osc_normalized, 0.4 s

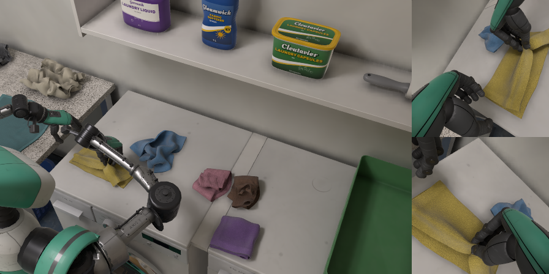R 509 27 907, -15 0 -99, 99 4 -15, 0, tips 16 37 125, 22 50 126, 5 48 125, -13 47 122, -27 49 109. L 520 199 936, 4 -3 -100, -79 62 -5, 42, tips 15 -18 124, 21 -75 126, 4 -75 125, -12 -76 122, -27 -78 109. Base. Camera -224 -719 2066, 62 30 -72, 44 -90 0

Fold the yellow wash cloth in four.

[-0.024, -0.002, -0.005, -0.007, 0.033, -0.028, 1.00, 0.000, 0.000, 0.000, 0.000, 0.000, 0.000, 0.000, 0.000, 0.000, 0.000, 0.000, 0.000, 0.000, 0.000, 0.000, 0.000, 0.000, 0.000, 0.000, 0.000, 0.000, 0.12, 0.000, 0.000, 0.000, 0.000, 0.000, 0.000, 0.000, 0.000, 0.000, 0.000, 0.000, 0.000, 0.000, 0.000, 0.000, 0.000, 0.000, 0.000]
